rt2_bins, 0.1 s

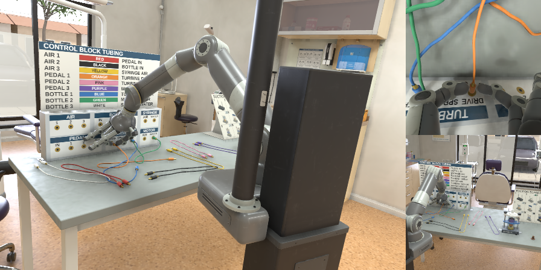R 747 320 886, 36 26 -89, -37 92 12, 15, tips 0 -21 158, 30 125 157, 0 18 160, -30 125 157. Base. Camera -574 540 1283, 87 -44 -24, -43 -90 10

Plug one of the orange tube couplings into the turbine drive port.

0 126 127 127 128 128 128 229 128 128 128 128 128 128 128 128 128 128 127 129 128 128 128
